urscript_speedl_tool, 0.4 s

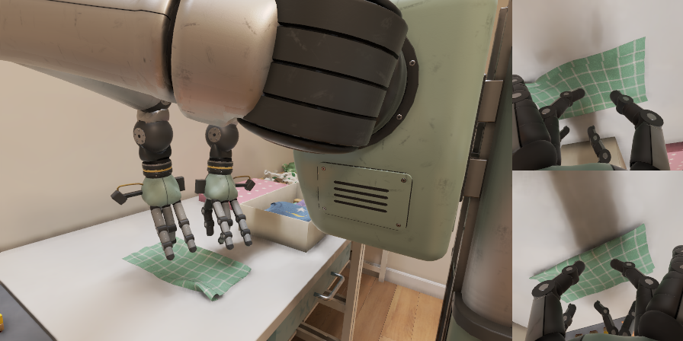R -82 284 639, -3 100 -8, 59 -5 -81, 38, tips 0 -29 145, 23 103 129, 0 27 146, -23 102 129. L -191 282 604, 7 99 8, -58 -2 82, 38, tips 0 28 145, 23 -102 129, 0 -27 146, -23 -102 129. Base. Camera 352, 1 19 98, 100 -5 0

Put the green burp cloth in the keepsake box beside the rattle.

speedl(in_tool([-0.024, -0.028, 0.007, 0.01, -0.01, -0.46]), a=5) # right
rq_move(178) # right
set_thumb([0.000, 0.000, 0.000]) # right
set_index([0.000, 0.000, 0.000]) # right
set_middle([0.000, 0.000, 0.000]) # right
set_ring([0.000, 0.000, 0.000]) # right
speedl(in_tool([0.002, -0.048, 0.006, -0.02, 0.00, -0.45]), a=5) # left
rq_move(178) # left
set_thumb([0.000, 0.000, 0.000]) # left
set_index([0.000, 0.000, 0.000]) # left
set_middle([0.000, 0.000, 0.000]) # left
set_ring([0.000, 0.000, 0.000]) # left
set_base([0.000, 0.000, 0.000])
